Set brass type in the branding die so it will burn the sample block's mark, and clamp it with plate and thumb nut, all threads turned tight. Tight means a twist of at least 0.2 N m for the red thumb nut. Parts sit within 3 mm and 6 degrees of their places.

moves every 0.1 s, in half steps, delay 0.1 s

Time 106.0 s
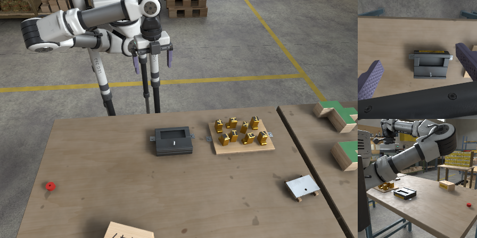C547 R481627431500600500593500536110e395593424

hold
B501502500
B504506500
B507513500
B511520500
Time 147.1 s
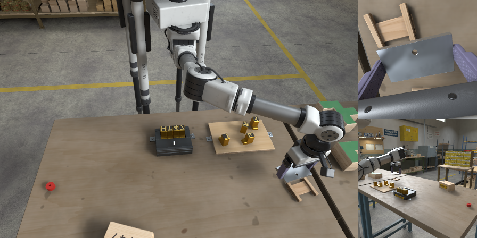C547 R601669350500600499405500470100e516609390

R371500551502506500500e361488518
R371502551502506500500
R371500551500508500500
R372500553500508500500
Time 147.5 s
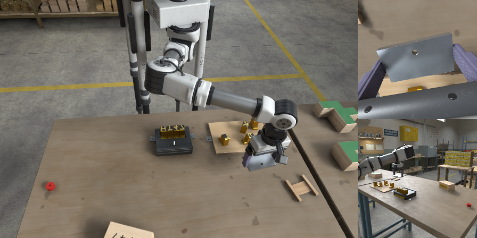C547 R571669361500600500403500475100e487606394

R371500551502506502500
R371502551502506502500
R369502551502508500500
R370500553500508500500
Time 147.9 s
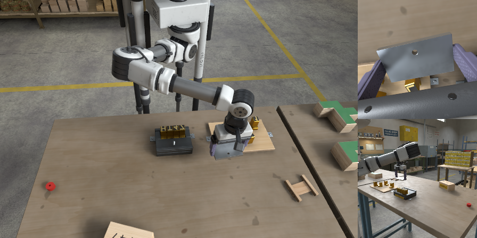C547 R545670372500600500402500480100e462603406

R371500551500508500500
R373502551500506500500
R377502548502506500500
R396500542502506500500
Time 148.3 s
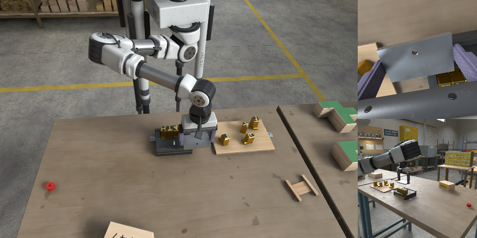C547 R522670381500600499401500485100e440603427

R424498531
R460500516500502502500
R487498505
R498498500
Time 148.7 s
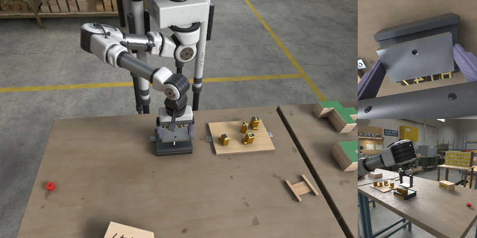C547 R502671389500600500401500488100e430604443

hold
hold
R500502498
R497506496500502500500
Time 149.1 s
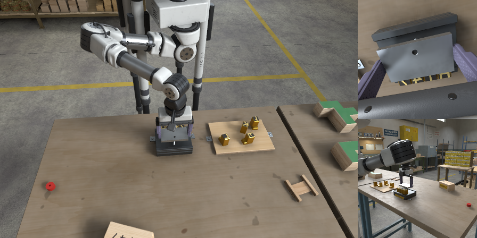C547 R502671389500600500401500488100e430604443

R497508496
R498508498
R500508502
R500508502
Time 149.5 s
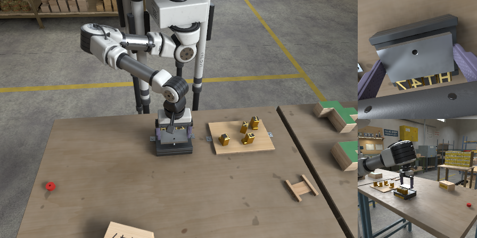C547 R501673388500600500401500489100e430605443

R500506502
R500506500
R500508500
R500508500
